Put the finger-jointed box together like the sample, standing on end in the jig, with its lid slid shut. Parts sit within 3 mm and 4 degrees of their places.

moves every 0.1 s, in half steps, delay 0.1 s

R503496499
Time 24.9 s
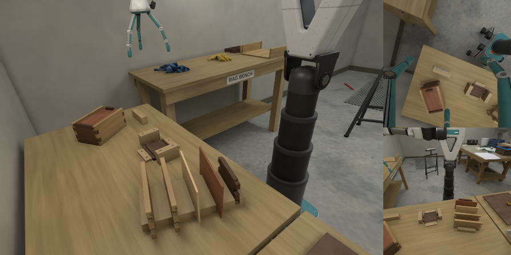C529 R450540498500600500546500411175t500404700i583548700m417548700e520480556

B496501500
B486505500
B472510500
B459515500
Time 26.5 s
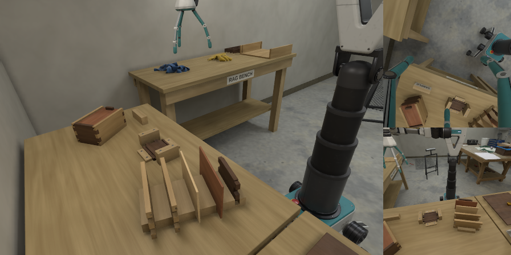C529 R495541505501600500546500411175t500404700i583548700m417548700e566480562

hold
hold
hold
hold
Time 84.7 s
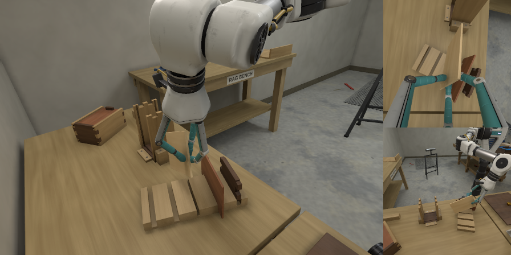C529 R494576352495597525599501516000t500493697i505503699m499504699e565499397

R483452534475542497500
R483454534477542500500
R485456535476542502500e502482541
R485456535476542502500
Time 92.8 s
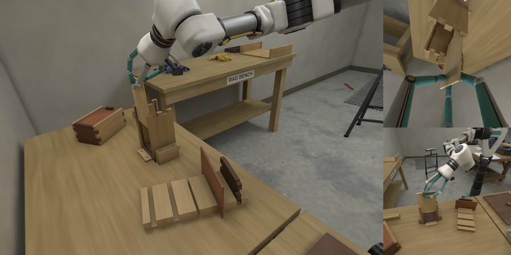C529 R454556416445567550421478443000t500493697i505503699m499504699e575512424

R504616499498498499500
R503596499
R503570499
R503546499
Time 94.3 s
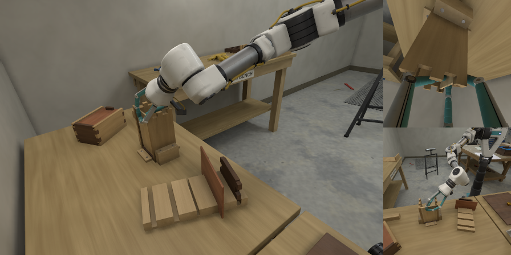C529 R455581416445567549422478442000t500493697i505504699m499505699e577521420

Rt500499500i501500500m499500500
Rt500499500i501501500m499501500
Rt500499499i501500499m499500499
Rt500494500i505503499m494502499
Rt500485502i511506500m483507500
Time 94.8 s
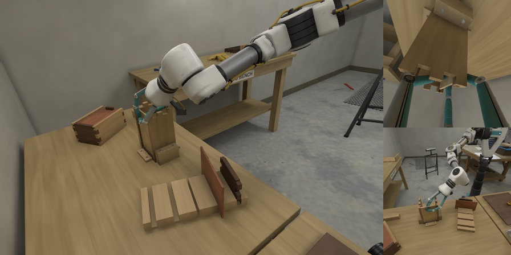C529 R454581416445567549422478442006t500489697i508505699m496507699e577521420

Rt500479502i515509500m478509500
Rt500482502i515508501m482508501
Rt500492500i509505500
Rt500499500m497501500
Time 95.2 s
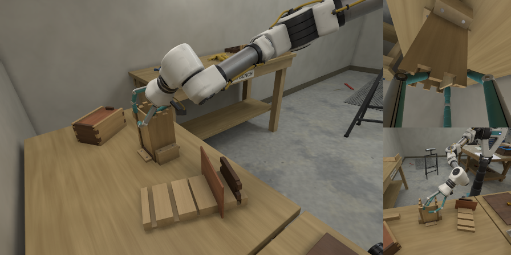C529 R454581416445567549422478442048t500467699i525514700m474515699e577521420

Rt500502500
hold
R504494499
R505490498
R505482498
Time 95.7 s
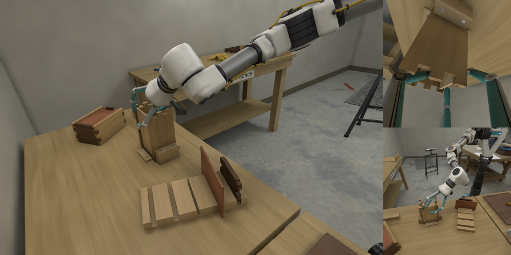C529 R455580416445567549422478442049t500469699i527515700m473516699e577521420

R506460494
R510436489e493474512
R523412477495504496500
R540404466487506489500
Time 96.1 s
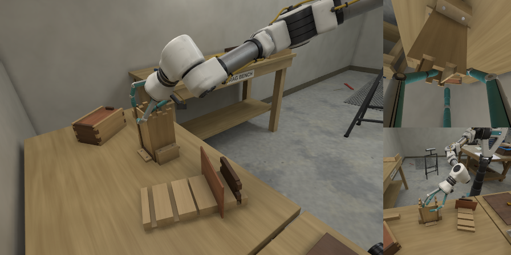C529 R456573414445568549421478443049t500469699i527515700m473516699e576517422

R565416449479510482500
R585438435473512475500
R601460426470514472500
R607474422466514471500
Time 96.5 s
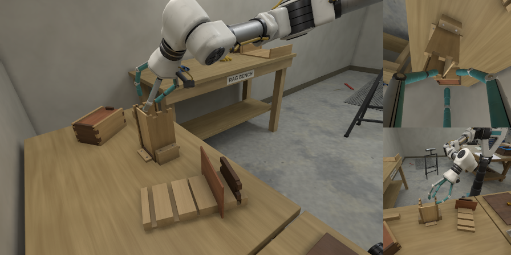C529 R468562405456580542416480450049t500469699i527515700m473516699e576513425

R609486420466514471500e502498507
R609494422466514471500e504502508
R607502422466514471500e506508506
R607508422466516471500e509516505
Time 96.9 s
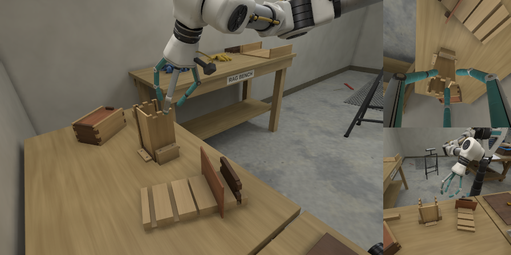C529 R486562391472592528409485460049t500469699i527515700m473516699e577514427

R606514424466514471500e509508512
R606522425467514469500e512500521
R603532427467514469500e513490530
R602544430468514471500e515500529
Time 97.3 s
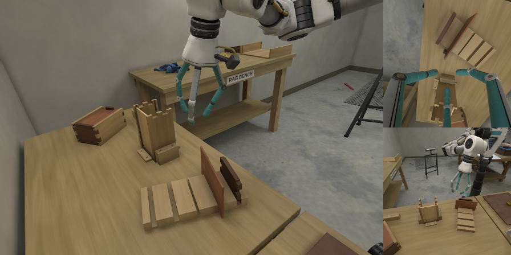C529 R504566378489599511405493470049t500469699i527515700m473516699e579514430

R597560433474510478500e521518525
R588574438e522534514
R569586450
R546586466497502497500
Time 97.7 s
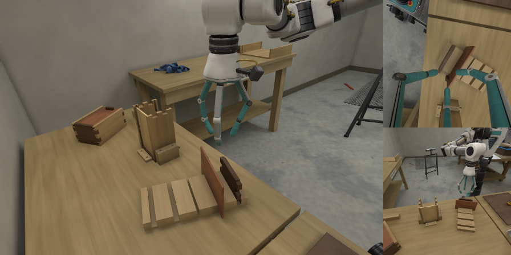C529 R519578367499600501403499474049t500469699i527515700m473516699e582518433

R526564480
hold
hold
hold
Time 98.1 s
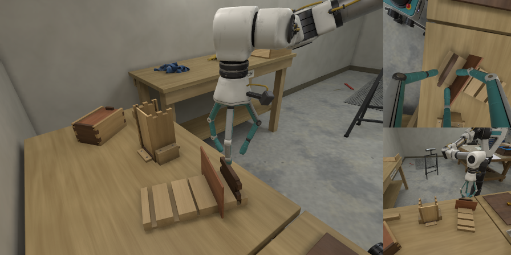C529 R522586365500600500403500475049t500469699i527515700m473516699e584522433

hold
R503498499
hold
hold
R500498500
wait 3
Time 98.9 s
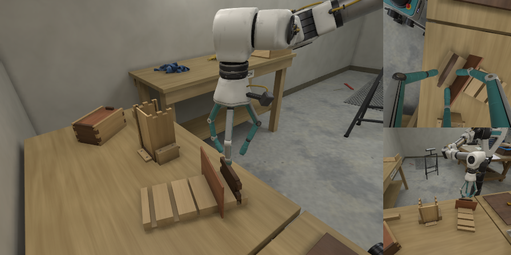C529 R522586365500600500403500475049t500469699i527515700m473516699e584522432

hold
R503518497
R502538494
R504560495
R501568496
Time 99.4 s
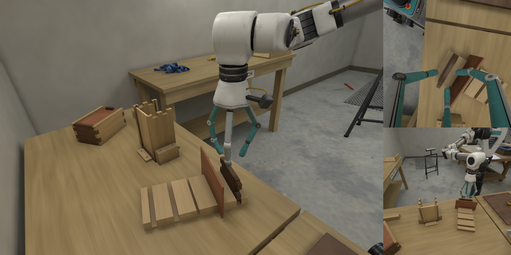C529 R522590364500600500403500475049t500469699i527515700m473516699e584524432

R503568497
R503562499
R503546499
R503532499
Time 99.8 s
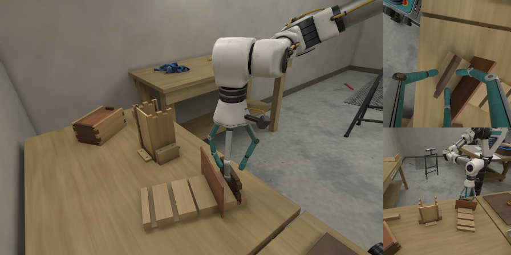C529 R522601364500600500403500475049t500469699i527515700m473516699e586528430

R503518499
hold
hold
hold
